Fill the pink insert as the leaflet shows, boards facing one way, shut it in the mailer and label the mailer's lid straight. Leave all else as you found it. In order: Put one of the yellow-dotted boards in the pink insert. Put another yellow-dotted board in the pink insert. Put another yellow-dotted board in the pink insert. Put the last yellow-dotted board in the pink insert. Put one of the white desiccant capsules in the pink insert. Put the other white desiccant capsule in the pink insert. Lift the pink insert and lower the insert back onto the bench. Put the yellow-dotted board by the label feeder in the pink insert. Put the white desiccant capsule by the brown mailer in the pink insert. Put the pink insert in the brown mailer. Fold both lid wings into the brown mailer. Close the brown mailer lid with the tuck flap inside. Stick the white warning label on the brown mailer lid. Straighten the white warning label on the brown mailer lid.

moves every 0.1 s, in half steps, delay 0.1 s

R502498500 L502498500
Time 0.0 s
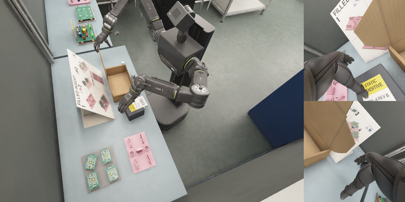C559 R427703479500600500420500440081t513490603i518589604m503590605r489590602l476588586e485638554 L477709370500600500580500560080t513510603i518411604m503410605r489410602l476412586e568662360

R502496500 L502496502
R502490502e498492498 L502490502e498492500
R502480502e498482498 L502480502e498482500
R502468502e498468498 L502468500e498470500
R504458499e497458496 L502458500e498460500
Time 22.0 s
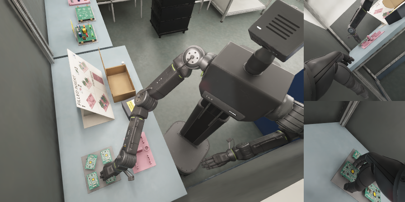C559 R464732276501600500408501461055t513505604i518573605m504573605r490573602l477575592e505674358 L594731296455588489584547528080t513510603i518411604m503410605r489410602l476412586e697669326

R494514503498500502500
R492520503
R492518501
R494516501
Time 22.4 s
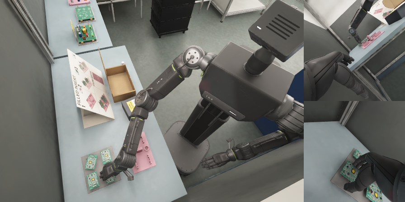C559 R463734276500600500408500461055t513505604i518573605m504573605r490573602l477575592e505674357 L594731296455588489584547528080t513510603i518411604m503410605r489410602l476412586e697669326

R496514501
hold
hold
hold
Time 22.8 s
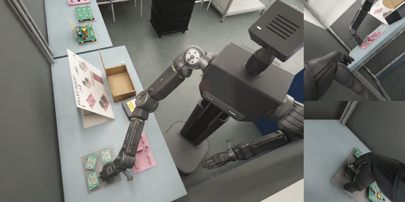C559 R463736276500600500408500461055t513505604i518573605m504573605r490573602l477575592e506674356 L594731296455588489584547528080t513510603i518411604m503410605r489410602l476412586e697669326

hold
Rt500506500i500493500m500495500r500495500l500495500
R500500500502500500500t500512500i500488500m500489500r500489500l500490500
R498500498t500512500i500487500m500488500r500488500l500490500
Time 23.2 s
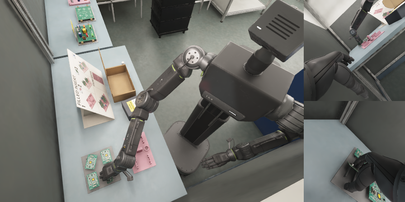C559 R463736276500600500408500461046t513510604i518568605m504569605r490569602l477569592e506674356 L594731296455588489584547528080t513510603i518411604m503410605r489410602l476412586e697669326

R496498499t500511500i500501500m500488500r500491500
R496498499t500510500m500503500r500504500l500506500
R496496499t500510500
R494496499t500500499i500494500m500499500r500499499l500502499
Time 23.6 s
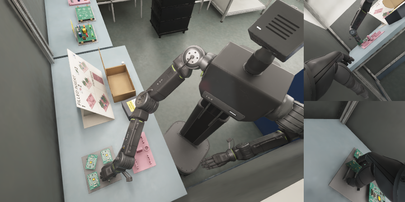C559 R462737275500600501408500461031t513521605i518568605m504563605r490565603l476568592e506673355 L594731296455588489584547528080t513510603i518411604m503410605r489410602l476412586e697669326

R492496499t500502498i500489499m500493499r500498499l500502500
R492496499t499500500i500498500m500498500r500498500l500500499
R491496497t500501501i500498500m500496500r500495500l500495500
R493496497i500494500m500496500r500490500l500489500
